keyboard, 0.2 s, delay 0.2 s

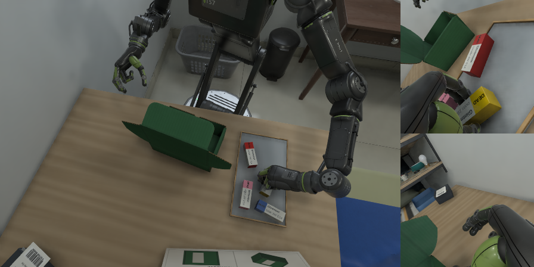R -221 617 505, 34 47 -81, -92 1 -38, 57, tips 15 11 124, 23 82 126, 6 83 125, -10 41 66, -22 39 60. L 257 771 204, -18 98 -10, 84 10 -53, 27, tips 15 -25 124, 24 -67 125, 6 -67 125, -9 -41 58, -21 -41 52. Base. Camera 798, 2 89 46, 100 -2 0

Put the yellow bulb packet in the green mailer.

R> x1 L> a1 r33 x15 ring 0 -1 -1
